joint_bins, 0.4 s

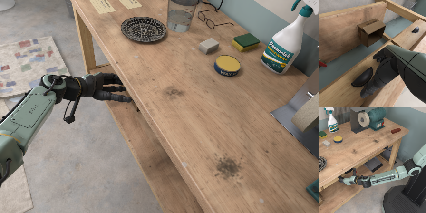R joints 33 17 60 -65 -43 -23, 483 -491 52, -40 -89 -22, 85 -27 -45, 115, tips 19 -13 147, 27 125 149, 5 126 150, -12 126 145. Torso joints 674. Camera -46 -263 671, 51 -39 -77, -50 -86 10

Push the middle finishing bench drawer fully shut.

105 108 159 132 104 128 255 128 128 128 128 128 128 128 128 128 128 127 128 128
